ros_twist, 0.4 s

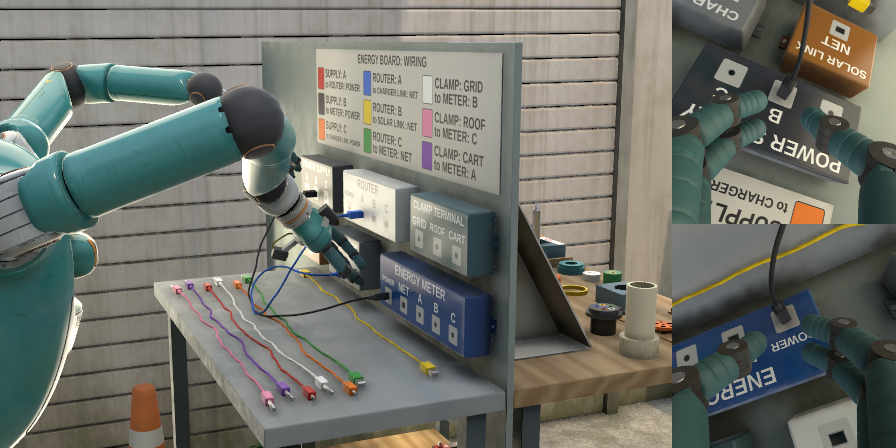R 611 -63 116, 69 7 -72, 19 94 27, 24, tips 0 -21 145, 12 20 146, -12 20 147. L 612 314 241, 69 -6 -72, -20 94 -27, 24, tips 0 21 145, 12 -20 147, -12 -21 147. Base. Camera 27 -1535 510, 34 92 -19, 94 -35 -1

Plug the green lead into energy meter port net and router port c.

right_twist: {linear: {x: -0.059, y: 0.002, z: 0.042}, angular: {x: 0.01, y: 0.01, z: -0.39}}
right_gripper: {position: 0.026}
right_thumb: {thumb_x: 0.000, thumb_y: 0.000, thumb_z: 0.000}
right_index: {index_x: 0.000, index_y: 0.000, index_z: 0.000}
right_middle: {middle_x: 0.000, middle_y: 0.003, middle_z: 0.000}
left_twist: {linear: {x: -0.054, y: 0.001, z: -0.002}, angular: {x: -0.01, y: 0.01, z: 0.37}}
left_gripper: {position: 0.025}
left_thumb: {thumb_x: 0.000, thumb_y: 0.000, thumb_z: 0.000}
left_index: {index_x: 0.000, index_y: 0.000, index_z: 0.000}
left_middle: {middle_x: 0.000, middle_y: 0.000, middle_z: 0.000}
cmd_vel: {linear: {x: 0.000, y: 0.000}, angular: {z: 0.000}}
